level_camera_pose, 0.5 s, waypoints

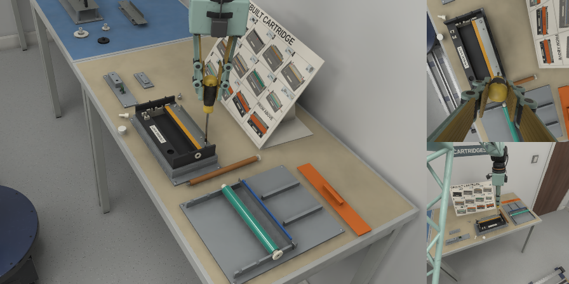R 43 593 863, 0 100 1, 100 0 7, 30. Base. Camera 818, 6 66 75, 100 -8 0
R511648466500600501600500507030 B500500500

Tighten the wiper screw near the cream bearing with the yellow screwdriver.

R511649466500600500574500433021 B500499500
